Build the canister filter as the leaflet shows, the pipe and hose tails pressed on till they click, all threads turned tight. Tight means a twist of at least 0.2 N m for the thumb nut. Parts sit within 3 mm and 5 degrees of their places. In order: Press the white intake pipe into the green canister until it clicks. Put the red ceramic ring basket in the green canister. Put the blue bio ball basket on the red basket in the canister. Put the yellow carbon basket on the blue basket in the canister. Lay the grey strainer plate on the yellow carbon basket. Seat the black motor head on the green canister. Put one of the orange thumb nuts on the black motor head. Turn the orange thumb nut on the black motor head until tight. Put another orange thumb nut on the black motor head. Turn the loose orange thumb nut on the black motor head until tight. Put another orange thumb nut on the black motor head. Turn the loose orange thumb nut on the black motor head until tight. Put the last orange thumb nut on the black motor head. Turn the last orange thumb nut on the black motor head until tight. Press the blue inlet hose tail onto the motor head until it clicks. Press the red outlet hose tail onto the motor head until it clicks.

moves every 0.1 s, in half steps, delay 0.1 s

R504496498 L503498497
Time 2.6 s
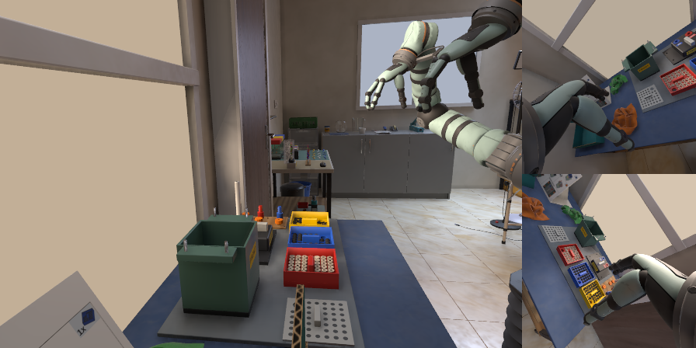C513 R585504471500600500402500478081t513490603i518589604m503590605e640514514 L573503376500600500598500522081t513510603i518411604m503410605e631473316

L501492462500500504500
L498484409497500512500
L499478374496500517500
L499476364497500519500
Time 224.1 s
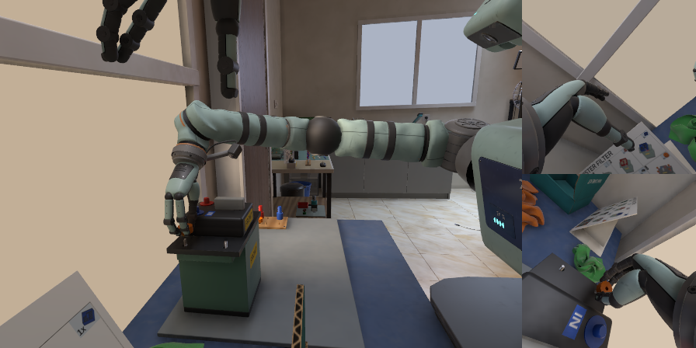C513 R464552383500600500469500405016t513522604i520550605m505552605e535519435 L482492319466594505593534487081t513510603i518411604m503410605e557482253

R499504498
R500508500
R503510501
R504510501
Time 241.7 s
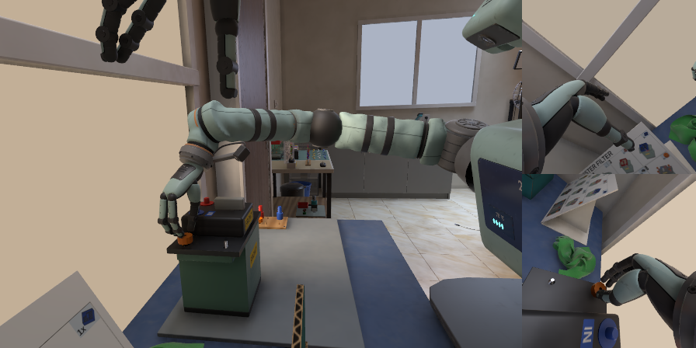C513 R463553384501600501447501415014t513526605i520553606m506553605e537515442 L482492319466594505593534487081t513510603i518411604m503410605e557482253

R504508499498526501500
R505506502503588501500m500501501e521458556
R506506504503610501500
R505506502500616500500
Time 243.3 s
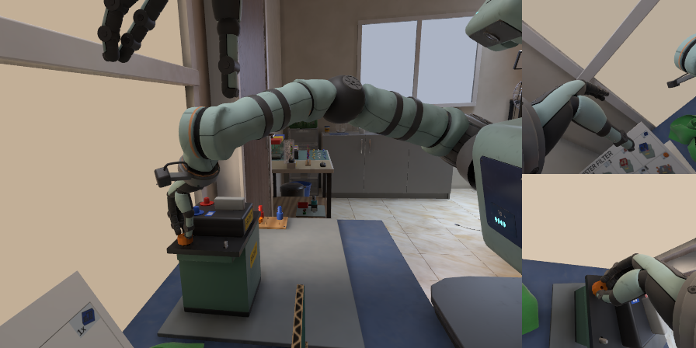C513 R463553383500600500438500579014t513526605i520553606m505552605e539499408 L482492319466594505593534487081t513510603i518411604m503410605e557481253

R503492503498402501500
R504490505498384501500m501503502
R502492506496384501500
R504492505496382501500m501501500e503542602
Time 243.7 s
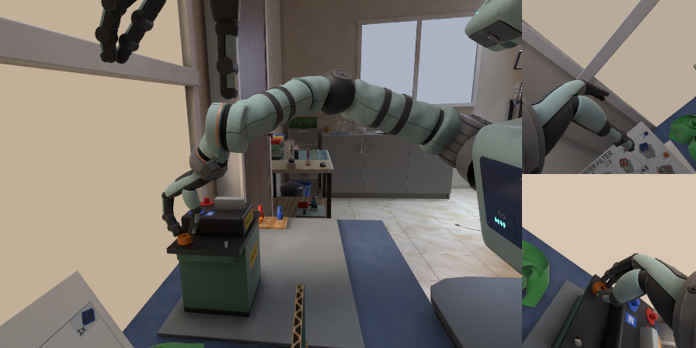C513 R463553383502600500401502511015t513526605i520553606m505554607e540497432 L482492319466594505593534487081t513510603i518411604m503410605e557481253

R504494505497382503500m500499499e500560580
R501494504497384503500m500499498
R500494506497384503500
R499502504498386501500
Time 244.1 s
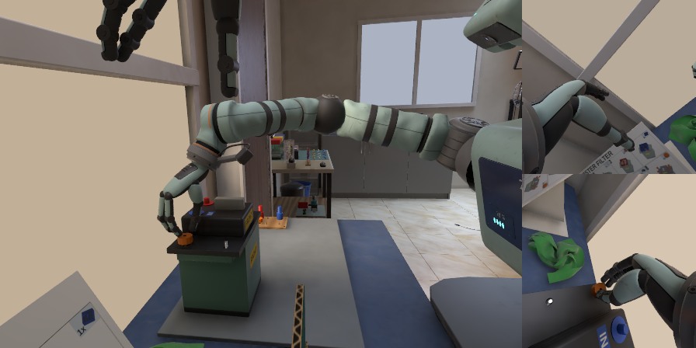C513 R463552383501600501421501438015t513526605i520553606m506553606e539507443 L482491319466594505593534487081t513510603i518411604m503410605e557482253

R499510504498398501500
R503510501499470503500
R506506500501556502500
R508504504502602499500e525446555
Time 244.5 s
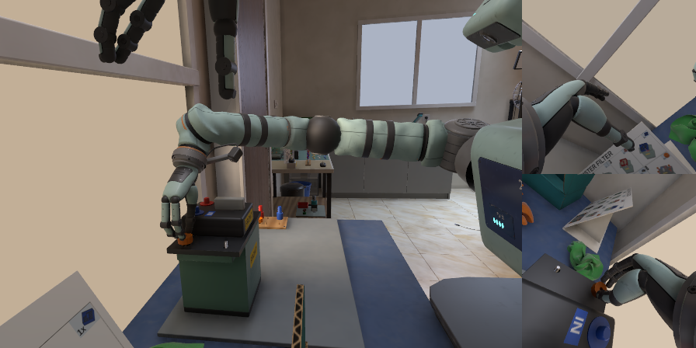C513 R463554383501600500446501416014t512526605i520553606m506552604e537517441 L482492318466594505593534487081t513510603i518411604m503410605e557482253

R506504504500614500500
R503506503500616500500m500500502
R503506501500618500500
R503506503500618500500m499499502
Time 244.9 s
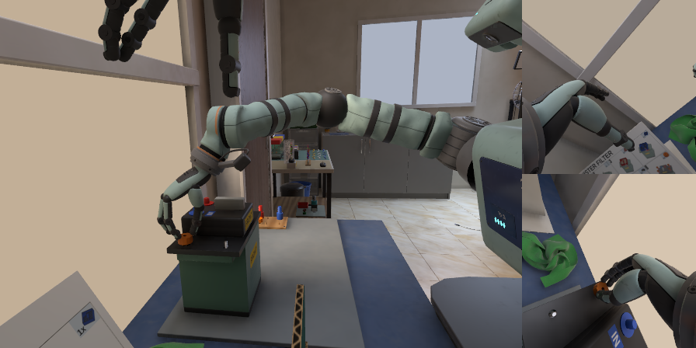C513 R463553383501600500403501476015t513526605i520553606m506554604e540504441 L483492319466594505593534487081t513510603i518411604m503410605e557482253

R501508504503618501500e498462389
R501506504503618501500
R503502503503616501500
R503496503501548502500
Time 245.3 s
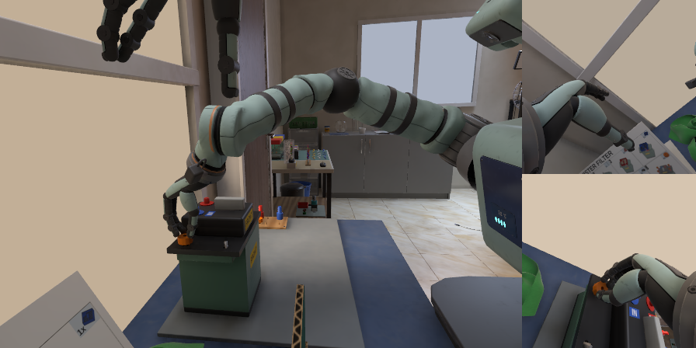C513 R463553383501600500420501560014t513526605i520553606m505552605e540494419 L482492318466594505593534487081t513510603i518411604m503410605e557481253

R503490503499454503500
R503490508498400501500m501502502
R503490509499384503500m501502501e506508616
R504492507497382503500m501500499e503532607
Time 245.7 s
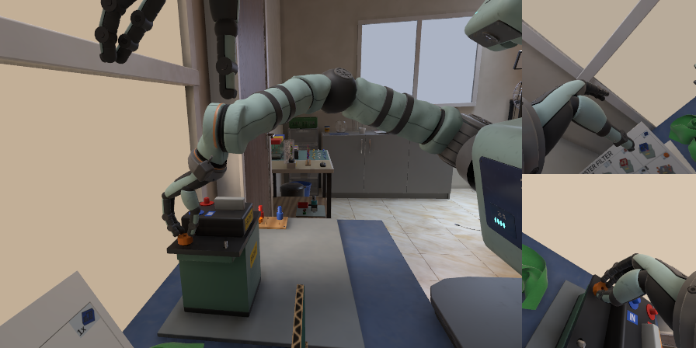C513 R463553383502600500404502528015t513526605i520553606m505553607e540494424 L482492319466594505593534486081t513510603i518411604m503410605e557481253

R503494503496382501500
R499496504499382503500
R498494507499384503500
R502500506498386501500
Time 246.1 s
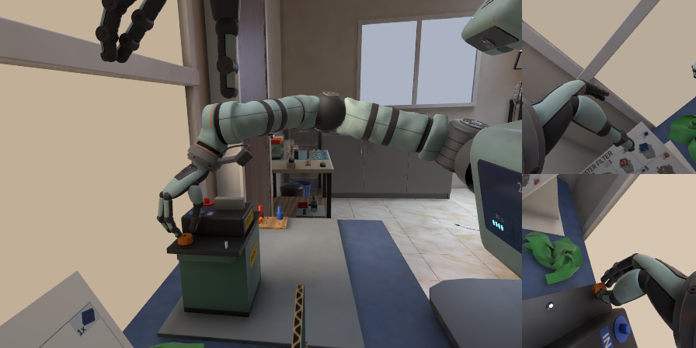C513 R463552383501600501418502443014t513526605i520553606m506552605e539505442 L482492319466594505593534487081t513510603i518411604m503410605e557483253

R501506504496388501500
R503510503497444503500
R504508501499534503500e510488528
R506504504502592499500
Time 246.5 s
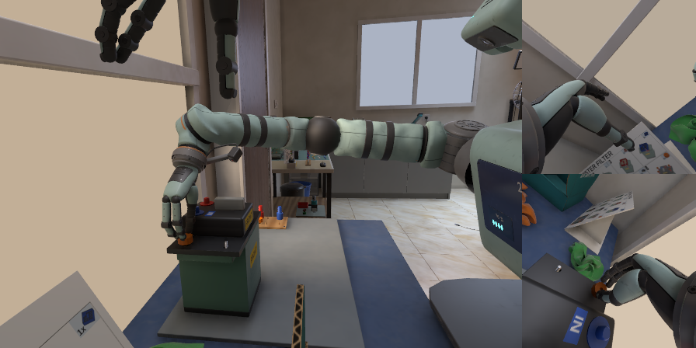C513 R463554383500600500458500409014t513525605i520553606m506551604e535519437 L482492318467594505593534487081t513510603i518411604m503410605e557482253

R506504504502612499500
R503506503500616500500m499501501
R501506504500618500500
R501506504500618500500
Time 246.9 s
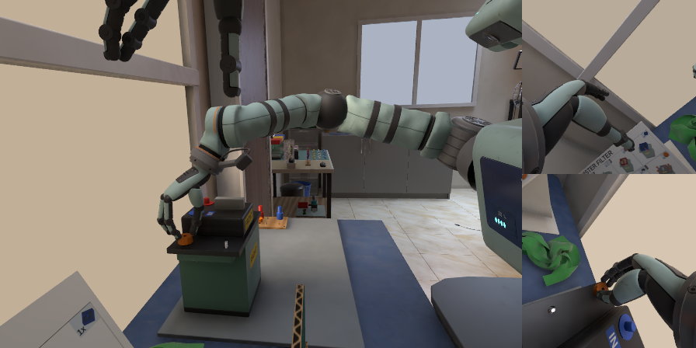C513 R463553383501600500402501480015t513526605i520553606m505553604e540500438 L482492319466594505593534487081t513510603i518411604m503410605e557482253

R501506504503618501500e499454392
R503504503503620501500m500500502
R503502503501620502500
R503498503501574502500
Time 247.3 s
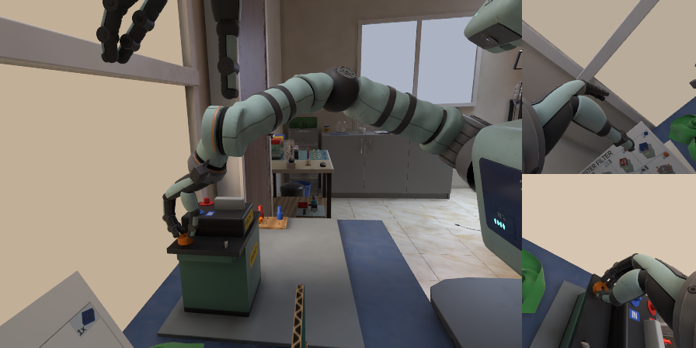C513 R463554383501600500416501555015t513526605i520553606m505552604e540494421 L482492318466594505593534487081t513510603i518411604m503410605e557482253

R503492503501480502500m501502503
R503490508499412503500
R505490509498388501500e506498614
R504492507498382501500m500501500e500530610
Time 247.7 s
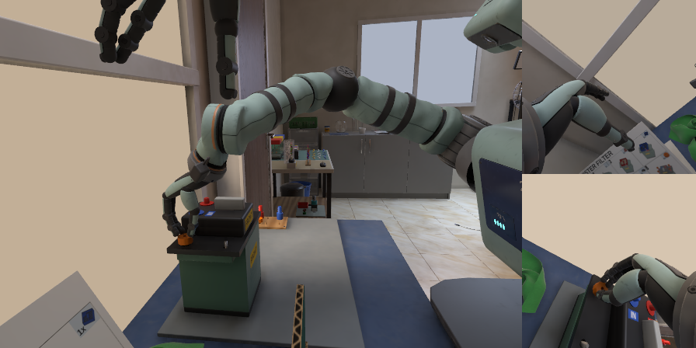C513 R463553383501600500406501535015t513526605i520553606m506553607e540494422 L482492319466594505593534486081t513510603i518411604m503410605e557482254

R503494503497382503500m500500499e498556598
R501494504497382503500
R500494506499384503500m500499499
R498498507499384503500
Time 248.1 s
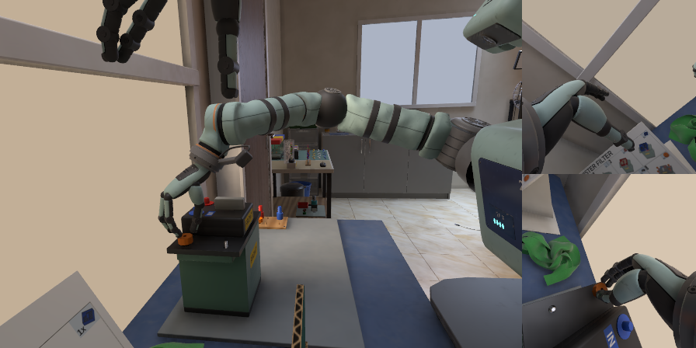C513 R464552383501600501414502449015t513526605i520553606m506553606e540503442 L482492319466594505593534487081t513510603i518411604m503410605e557482253

R499506504498386501500
R501510504496422501500
R504508501499508503500
R505504502503578501500m500501500e520462552
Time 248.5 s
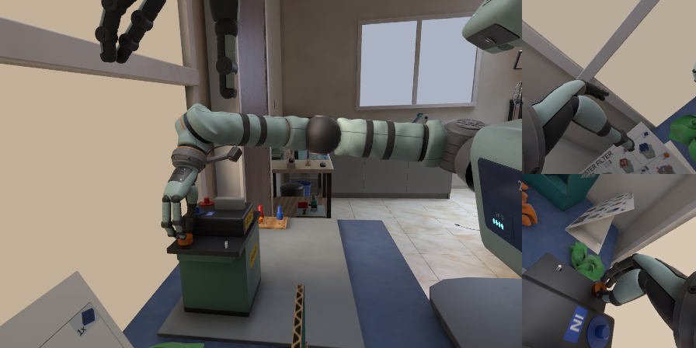C513 R463554383501600499461500408014t513526605i520553606m505551604e535518436 L482492318466594505593534487081t513510603i518411604m503410605e557482253

R506504504500608500500m500502501
R506506504500616500500m500502501
R505506502500616500500
R503506503500618500500e506428424 Le495500504
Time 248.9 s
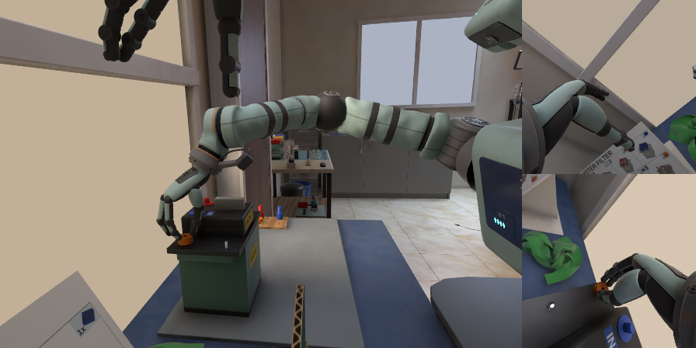C513 R463554383501600500407501463016t513526605i520553606m506555605e539505442 L483491319466594505593534487081t513510603i518411604m503410605e557482253

R501506504500618500500m500498501
R501504504502618499500m500497501
R503502503502620499500
R503498503503596501500m499497501
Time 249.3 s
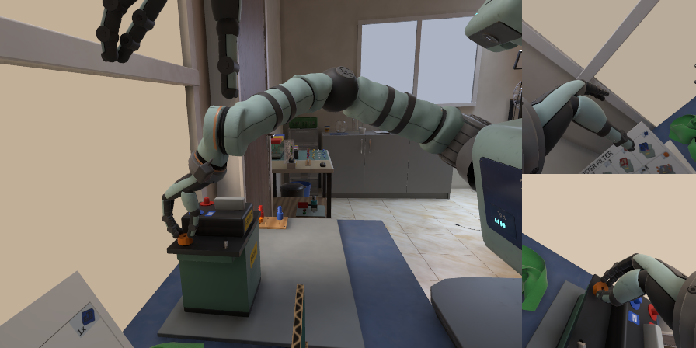C513 R463554383501600499413501549016t513526605i520553606m506555605e540494423 L482492318466594505593534487081t513510603i518411604m503410605e557482253

R505494502501510502500m499496501
R506490504499426503500e506472574
R506490506499390503500m500495500
R506492504499384503500m501495499
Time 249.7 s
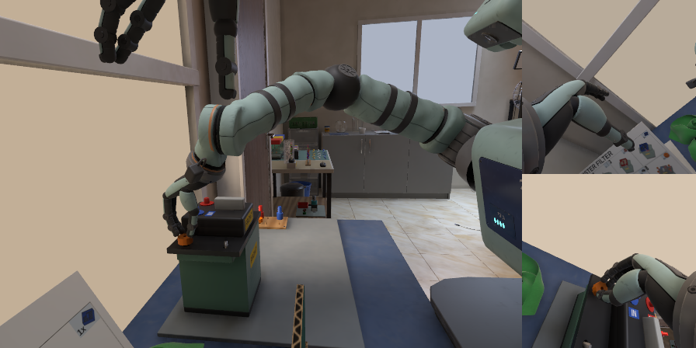C513 R463553383501600500405501530015t513526605i520553606m505553607e541492425 L482491319466594505593534487081t513510603i518411604m503410605e557481253

R503494503498382501500m501498499
R499494504498382501500m501501499
R498496507496384501500m500502499
R498498507496384501500
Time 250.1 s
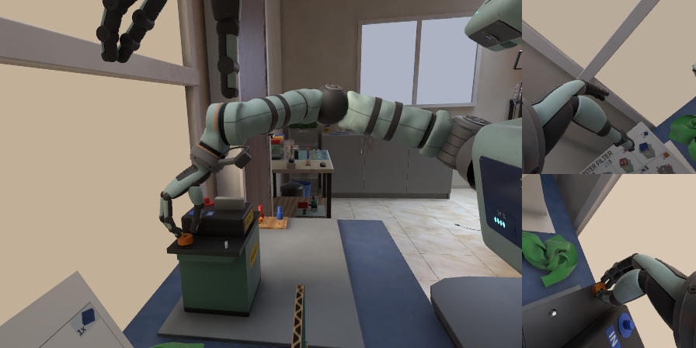C513 R463552383501600501411502454014t513526605i520553606m506551606e540502440 L482492318466594505593534487081t513510603i518411604m503410605e557482253

R500502506499386503500
R501508504499396503500m500501500
R504508501498434501500
hold
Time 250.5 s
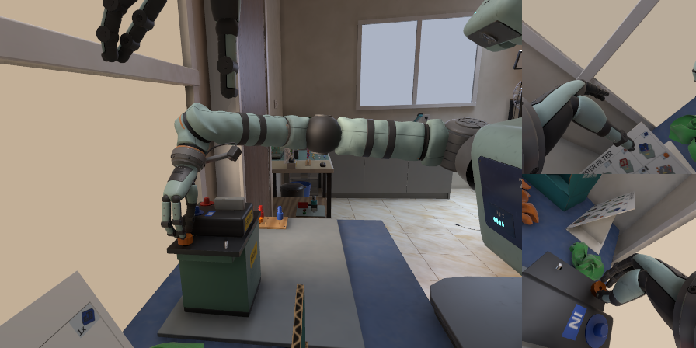C513 R463554384500600500470500405014t513526605i520553606m505552605e535518435 L482492319466594505593534487081t513510603i518411604m503410605e557482253

hold
hold
R503500503503546501500m500502502
R505504502503592501500m500502502e521464586
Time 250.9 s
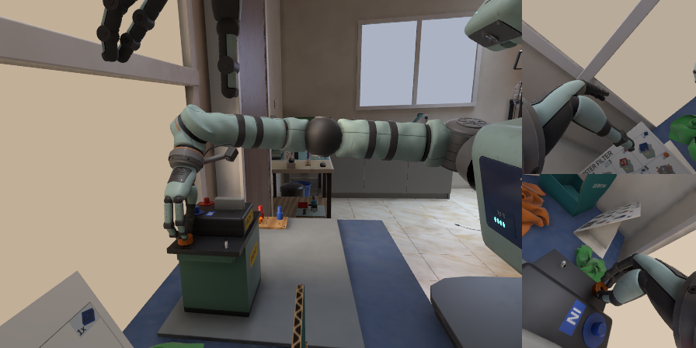C513 R463554383501600500470500405014t512526605i520553606m505551604e534519431 L482492319466594505593534487081t513510603i518411604m503410605e557482253

R508504504500608500500m500503502
R506506504500614500500
R504508501500616500500e514412468
R503508501500618500500
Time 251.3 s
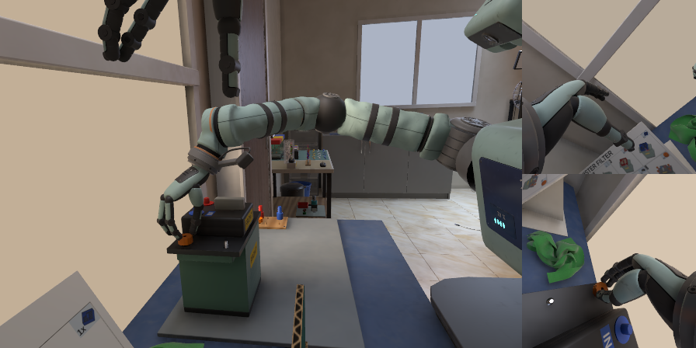C513 R463554383501600500410501457015t513526605i520553606m505554605e539506443 L483491319466594505593534487081t513510603i518411604m503410605e557482253

R503508503500618500500
R501508504500618500500
R501506504502618499500m500500502
R503502503502612499500m500500502
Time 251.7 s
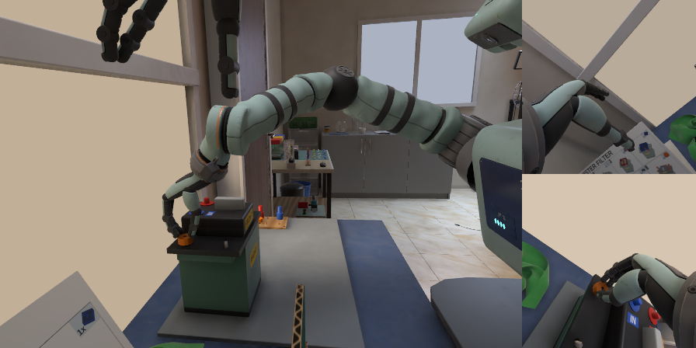C513 R463554383501600499410501543015t513526605i520553606m505553604e540493425 L482492319466594505593534487081t513510603i518411604m503410605e557482253

R503496501501538502500
R503492501501446502500e507478551
R504490507499398503500e509478605
R507492508497384503500e502508618
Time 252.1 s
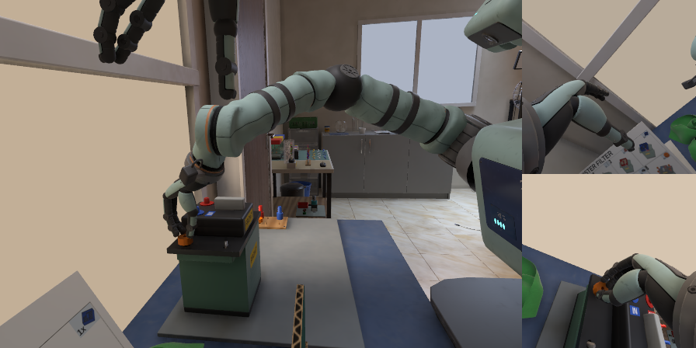C513 R463553383501600500411501547015t513526605i520553606m505553606e540493417 L482492318466594505593534487081t513510603i518411604m503410605e557482253

R506494504498382501500m500500499e497544613
R501494504498382501500
R499494504497382503500
R500496506497384503500
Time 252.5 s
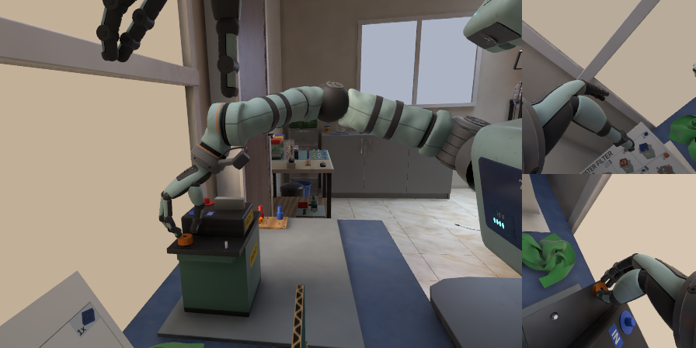C513 R464552383502600501408502460015t513526605i520553606m505553605e540500439 L482492319466594505593534487081t513510603i518411604m503410605e557482253

R500502506499388503500
R501508504498392501500
R503510501498448501500
R504508499501538502500e510484528
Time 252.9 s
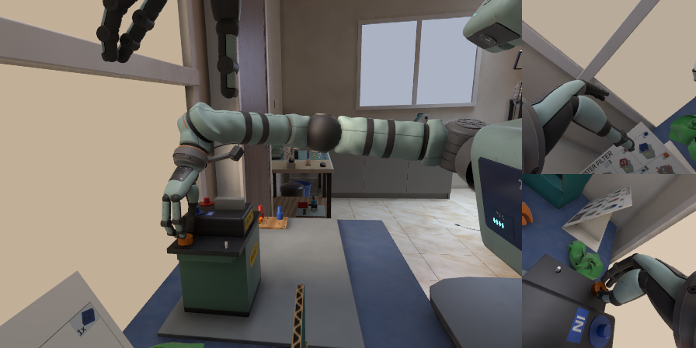C513 R463554383501600500463500407014t513526605i520553606m505552605e536517437 L482492319466594505593534487081t513510603i518411604m503410605e557482253

R505504502503596501500e525440553
R508504504500614500500
R506506504500618500500
R503506503500618500500m500500501
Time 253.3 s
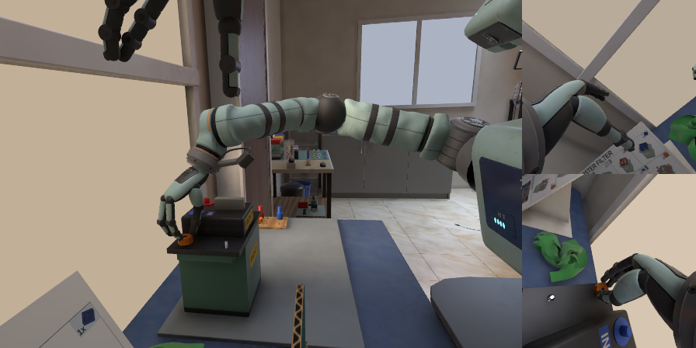C513 R464554383501600500413501452015t513526605i520553606m505554605e539506443 L483491319466594505593534487081t513510603i518411604m503410605e557482253

R501508502500618500500
R501508504500618500500m500499502
R502506506503618501500
R501502504503618501500
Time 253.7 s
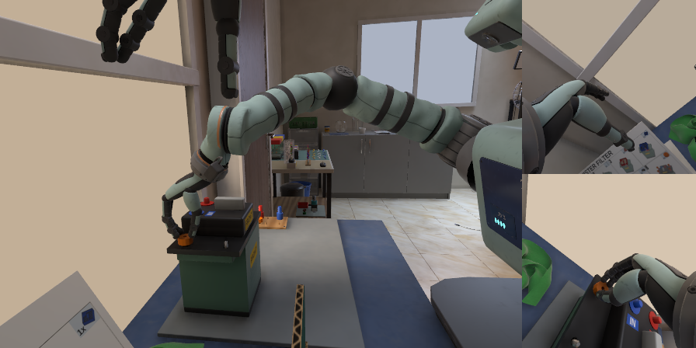C513 R463554383501600500412501547014t513526605i520553606m505551604e540493420 L482492318466594505593534487081t513510603i518411604m503410605e557482253

R503498501501566502500
R504492501501472502500m501503503e506484523
R504490507499406503500e507472593
R505490509498386501500e504498617
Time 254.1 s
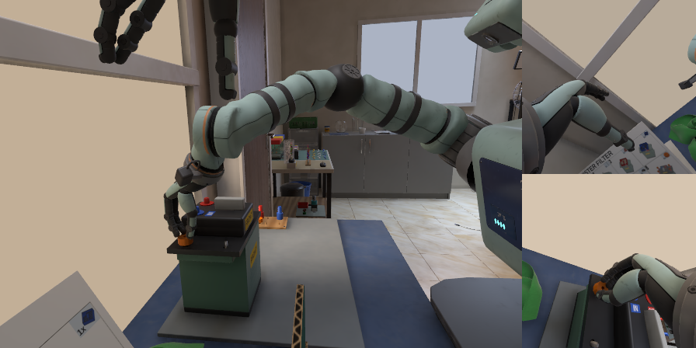C513 R463553383501600500409501542014t513526605i520553606m506552606e541491421 L482492318466594505593534487081t513510603i518411604m503410605e557482253

R504494507498382501500e499532613
R503494503497382503500m500500499
R501494504497384503500
R500494506499384503500m499499498
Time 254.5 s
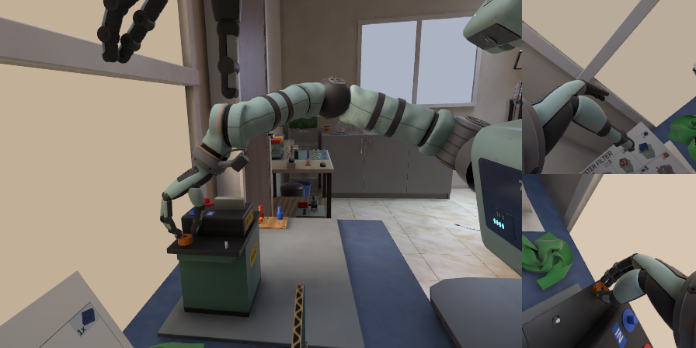C513 R464552383501600501410501457015t513526605i520553606m506553606e540502441 L482492319466594505593534487081t513510603i518411604m503410605e557482253

R500500506498386501500
R501506504496390501500
R503510503496426501500
R503508501501510502500
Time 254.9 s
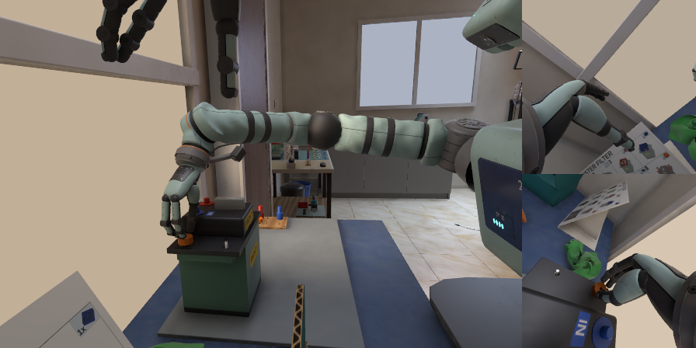C513 R463554383501600500460500409014t513526605i520553606m505552605e536516439 L482492319466594505593534487081t513510603i518411604m503410605e557482253

R504504501503584501500m500501501e518474551
R506504504500612500500
R505504502500616500500
R503506501500618500500
